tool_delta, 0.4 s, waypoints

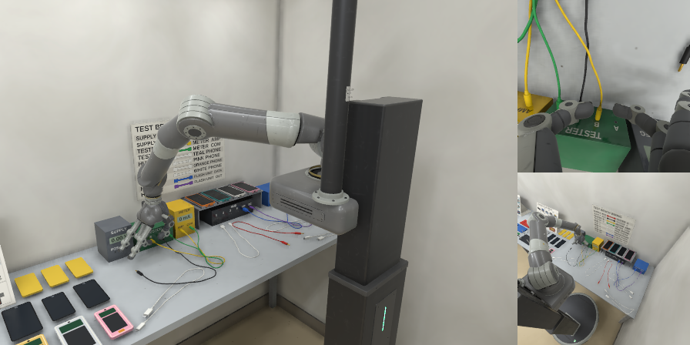R -393 673 1263, -7 99 12, -62 5 -78, 29, tips 0 -28 158, 30 124 158, 0 24 160, -30 125 157. Base. Camera 721, 0 30 96, 100 -1 0

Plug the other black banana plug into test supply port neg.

R539542466492505498499t500501500i500501500m500501500r500500500 B500500500
